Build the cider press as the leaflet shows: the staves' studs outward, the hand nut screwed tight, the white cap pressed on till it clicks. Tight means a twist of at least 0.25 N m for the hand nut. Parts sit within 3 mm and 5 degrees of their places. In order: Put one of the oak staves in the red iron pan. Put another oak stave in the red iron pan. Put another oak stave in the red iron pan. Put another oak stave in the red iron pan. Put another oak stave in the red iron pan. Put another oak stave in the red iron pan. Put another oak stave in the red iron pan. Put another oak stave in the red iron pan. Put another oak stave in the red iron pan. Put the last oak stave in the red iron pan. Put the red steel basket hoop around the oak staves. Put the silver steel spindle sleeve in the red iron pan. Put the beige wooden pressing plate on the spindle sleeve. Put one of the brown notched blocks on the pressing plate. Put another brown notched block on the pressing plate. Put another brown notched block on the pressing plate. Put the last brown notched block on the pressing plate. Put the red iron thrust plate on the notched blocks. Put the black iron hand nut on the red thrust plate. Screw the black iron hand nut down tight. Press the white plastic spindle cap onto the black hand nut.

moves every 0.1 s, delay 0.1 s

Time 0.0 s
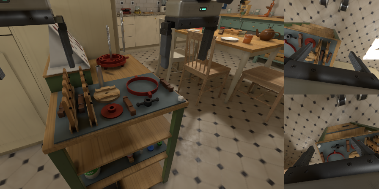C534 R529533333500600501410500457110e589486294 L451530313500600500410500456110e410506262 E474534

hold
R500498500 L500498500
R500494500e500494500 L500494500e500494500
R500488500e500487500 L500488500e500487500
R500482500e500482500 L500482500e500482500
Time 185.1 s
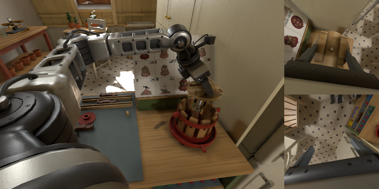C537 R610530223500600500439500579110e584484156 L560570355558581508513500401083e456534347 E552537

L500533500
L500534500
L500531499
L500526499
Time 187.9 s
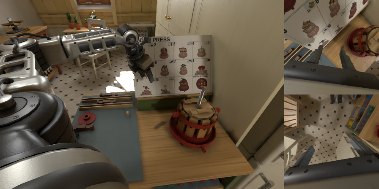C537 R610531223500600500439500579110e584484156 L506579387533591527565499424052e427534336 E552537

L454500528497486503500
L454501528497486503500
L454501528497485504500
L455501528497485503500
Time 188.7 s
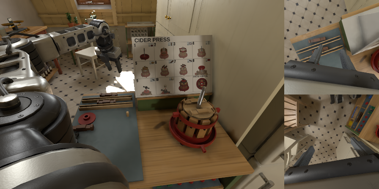C537 R610531223500600500439500579110e584484156 L466582412512596526591499459052e424533334 E552537

L467534520496486502500
L475541515496486502500
L482545510497486501500
L488545506497487501500e519509511
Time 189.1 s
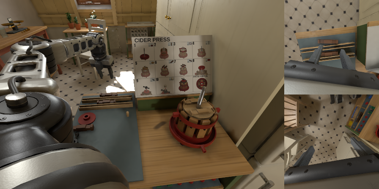C537 R610531223500600500439500579110e584484156 L452598420505598521598499479052e431536338 E552537

L494541503497489501500e521509510
L498533502498492501500
L499528500499495501500
L500519500500497500500
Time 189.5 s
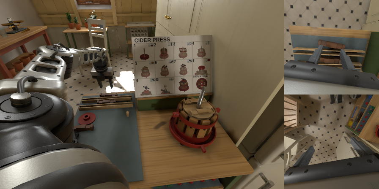C537 R610531223500600500439500579110e584484156 L450615421501598517600500495052e440541342 E552537

L500508500
hold
hold
hold
L502507500499500500500
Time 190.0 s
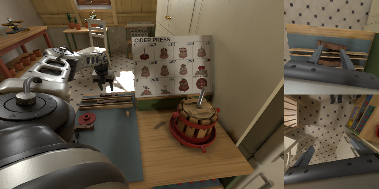C537 R610531223500600500439500579110e584484156 L450619421501598517600500496052e442543343 E552537

L503514500
L502516500
L501514501
L500511501
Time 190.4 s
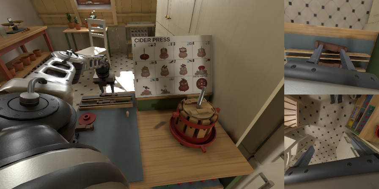C537 R610531223500600500439500579110e584484156 L450624421501599516600500496052e446546344 E552537

L500509500
hold
L500501500500500500460
L500500500500500500460
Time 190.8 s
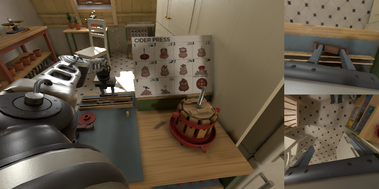C537 R610531223500600500439500579110e584484156 L451627421501599517600500496052e448549344 E552537

L500500500500500500460
L500500500500500500490
L500498500500501500490
L502486498500502500490
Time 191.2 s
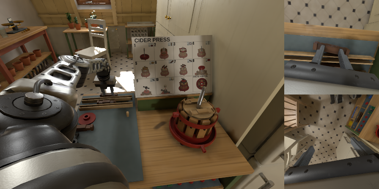C537 R610531223500600500439500579110e584484156 L451627421501599517600500496042e448549344 E552537

L504474495500505500500
L511468486500510500500
L519468477499515500500
L525469470499518500500
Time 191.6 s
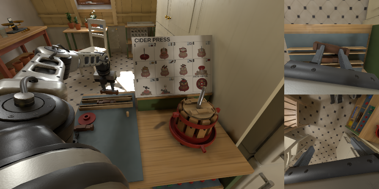C537 R610531223500600500439500579110e584484156 L454616417502599517599500484042e439541342 E552537

L530472465499519500500
L533476462499519500500
L535478461499520500500
L537480462499520500500
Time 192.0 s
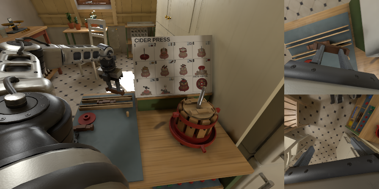C537 R610531223500600500439500579110e584484156 L467604401506599515590501457042e426535335 E552537

L538482463498520499500
L540483465498520499500
L542484466499520500500
L544484468500520500500
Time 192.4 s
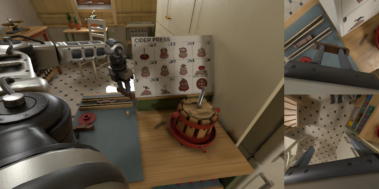C537 R610531223500600500439500579110e584484156 L484596385511599512573500432042e423534332 E552537

L545484470500520500500
L547485473499520500500
L548486475499520499500
L549487477500519499500e530500517
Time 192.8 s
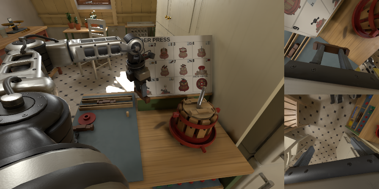C537 R610531223500600500439500579110e584484156 L505589372514599508548500413042e430535337 E552537

L549487478500519499500e534499518
L551487480500520499500e539499517
L551488483500519499500
L551489485500512500500
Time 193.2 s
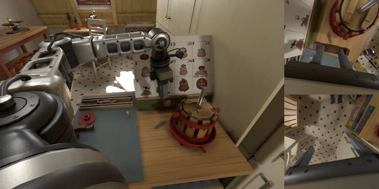C537 R610531223500600500439500579110e584484156 L527583362516599503520500402042e445535345 E552537

L550490487
L545492488
L538496488500500499500
L524507491
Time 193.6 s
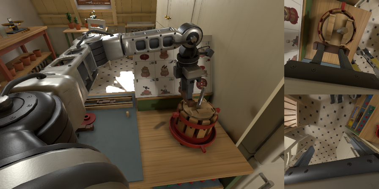C537 R610531223500600500439500579110e584484156 L548579356516599502513500401042e465535348 E552537

L512516495
L504513498
hold
hold
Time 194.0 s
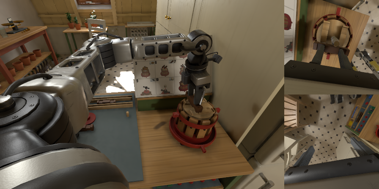C537 R610531223500600500439500579110e584484156 L553584354517599502513500401042e472536348 E552537

hold
L500502500
L499503500
L499504500501500500500
L499504500
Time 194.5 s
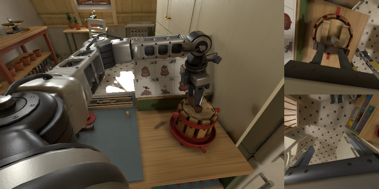C537 R610531223500600500439500579110e584484156 L552585354517599502513500401042e471537348 E552537

L499504500
L500504500
L500505500
L500505500
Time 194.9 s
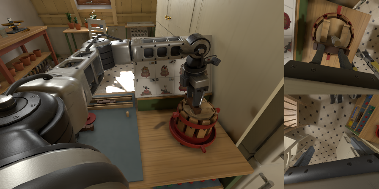C537 R610531223500600500439500579110e584484156 L552586354517599503513500401042e471537348 E552537

L500504500
L500504500
L500505500
L500505500
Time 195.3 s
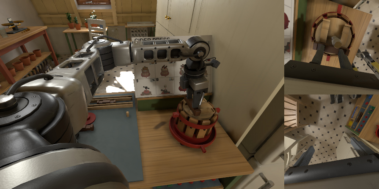C537 R610531223500600500439500579110e584484156 L552588354517599503513500401042e471538348 E552537

hold
L500501500
hold
hold
L500501500500500500514
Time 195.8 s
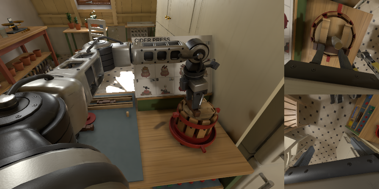C537 R610531223500600500439500579110e584484156 L552590354517599503513500401042e471538348 E552537

L500501500500500500506
hold
hold
L500494500
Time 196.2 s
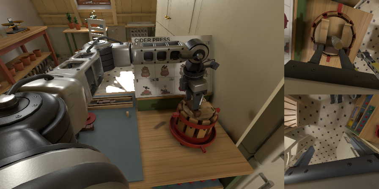C537 R610531223500600500439500579110e584484156 L552590354517599503513501401048e471538348 E552537

L498482500
L491476503500497500500
L477481510500491501500
L464491517499486502504e470493499
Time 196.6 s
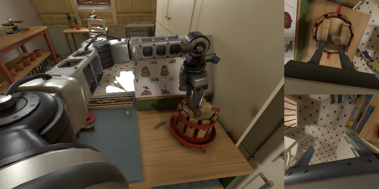C537 R610531223500600500439500579110e584484156 L550584355517599503515501401048e469536349 E552537

L457502521499484502500e465496497
L455508522499483502500
L454511522499482502500
L454511522499482502500
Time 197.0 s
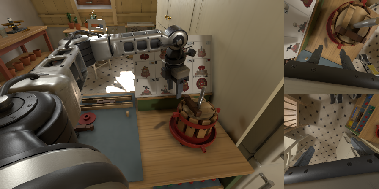C537 R610531223500600500439500579110e584484156 L533583363513599505538500407052e455535347 E552537

L454510522499482502500
L454510522499482502500
L454511522499482502500
L454511522498482502500
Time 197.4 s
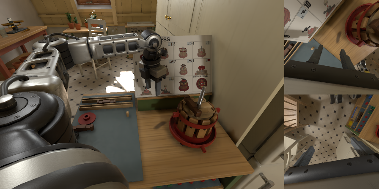C537 R610531223500600500439500579110e584484156 L512587373509599507562500422052e440535343 E552537

L454510522498482502500
L454510522498482502500
L454511522499482501500
L455511522499482501500
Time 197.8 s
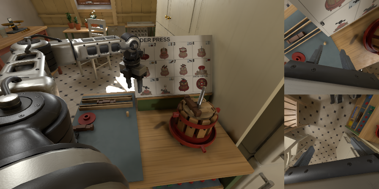C537 R610531223500600500439500579110e584484156 L491592383504600506581500442052e431535338 E552537

L455511521498482501500
L455513521498482501500
L456516521498482501500
L458520520498482501500
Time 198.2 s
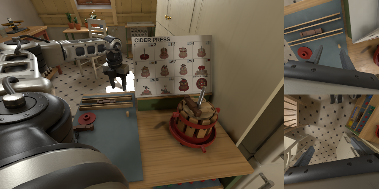C537 R610531223500600500439500579110e584484156 L471598393502600504594499467052e426534335 E552537

L462524518499483501500
L468526515499484501500
L476528511499486500500
L485528507499489500500
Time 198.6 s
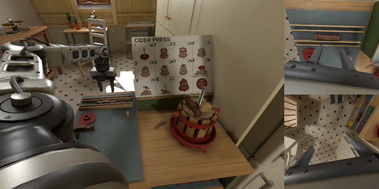C537 R610531223500600500439500579110e584484156 L454608401500600501600500493052e428536336 E552537

L492525504499493500500
L497519502500497500500
hold
L500501500
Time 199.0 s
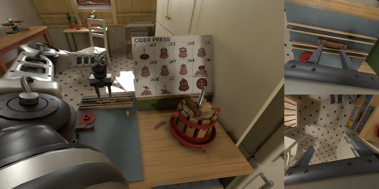C537 R610531223500600500439500579110e584484156 L450619403501600499600499505052e432539338 E552537

hold
hold
L500500500
L500501500
L501507500
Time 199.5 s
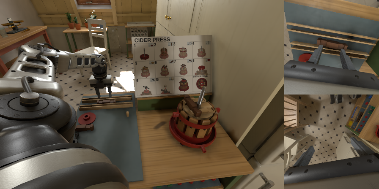C537 R610531223500600500439500579110e584484156 L450619403500600500600500505052e432539338 E552537

L502513500
L502515501500500501500
L501515501e508501503
L500512500
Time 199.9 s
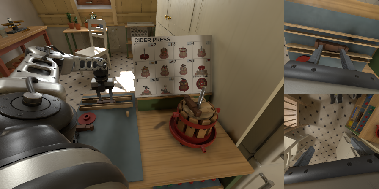C537 R610531223500600500439500579110e584484156 L450625404500600500600500505052e434541339 E552537

L501508500
hold
L500502500
L500501500500500500460
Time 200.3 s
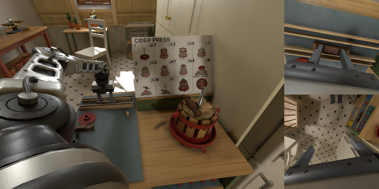C537 R610531223500600500439500579110e584484156 L451628404500600500600500505052e436541340 E552537

L500500500500500500460
L500501500500500500460
L500501500500500500490
L500499500500500500490
L500488500500501500490
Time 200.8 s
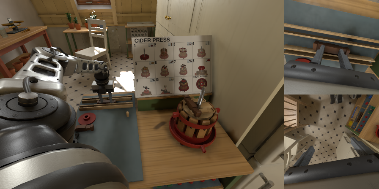C537 R610531223500600500439500579110e584484156 L451628404500600500600500505042e436541341 E552537

L501474500500503500500
L504462498500507500500
L508456496500511500500
L515453494500513500500
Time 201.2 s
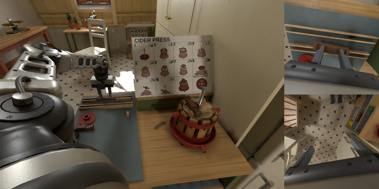C537 R610531223500600500439500579110e584484156 L452618403500600500600500499042e432538338 E552537

L523454492499514500500
L530458489499515500500
L535462486500515500500
L539466484500515500500
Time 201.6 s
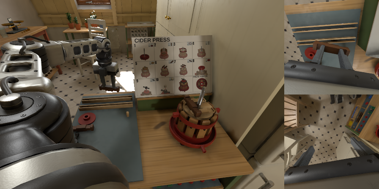C537 R610531223500600500439500579110e584484156 L461597400500600500597500478042e428535336 E552537

L542471483499515500500
L545475483499514500500
L546477482499514500500
L546479482500515500500
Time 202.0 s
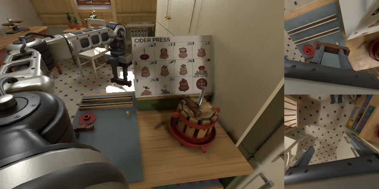C537 R610531223500600500439500579110e584484156 L479584392500600500590500456042e431534338 E552537

L547479482500515500500
L547479482499515500500
Re500500500 L547479482499515499500e529492511
L546479481500514499500
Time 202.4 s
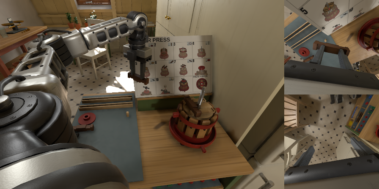C537 R610531223501600500439500579110e584484156 L500574384499600500577501437042e442534344 E552537

L546478482500514500500
L546479482500515500500
L547479482500515500500
L546479481500515500500
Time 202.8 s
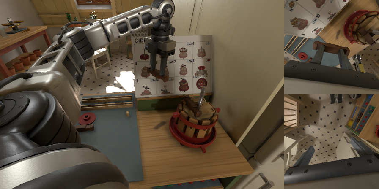C537 R610531223500600500439500579110e584484156 L521565375500600500561500421042e457530347 E552537

L546479481500514500500e542484500
L547480482500514499500e540479496
L548482482500515499500e540476492
L548487481500515500500e542481489
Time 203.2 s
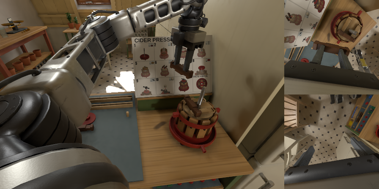C537 R610531223501600500439500579110e584484156 L542555367500600500542500409042e476522347 E552537

L548493481501514500500
L544510483501513499500
L537527486500512499500
L522541492500508500500
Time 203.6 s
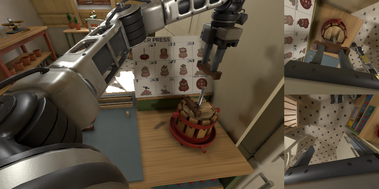C537 R610531223501600500439500579110e583484156 L562553358500600501521501402042e495518342 E552537

L509547497
L502546500
L499541500
L499533500
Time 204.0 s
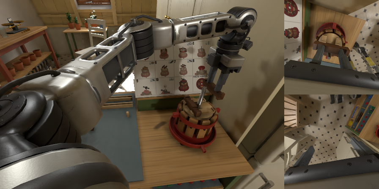C537 R610531223500600500439500579110e584484156 L569573356500600501514501401042e499526342 E552537

L500526500
L500515500
hold
L499500500
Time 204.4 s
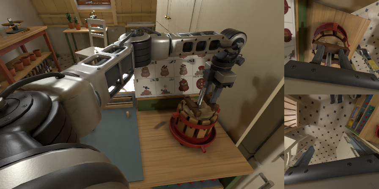C537 R610531223500600500439500579110e584484156 L569584356500600500514500401042e498532343 E552537

hold
hold
L500501501499499499500
L499503501499498499500
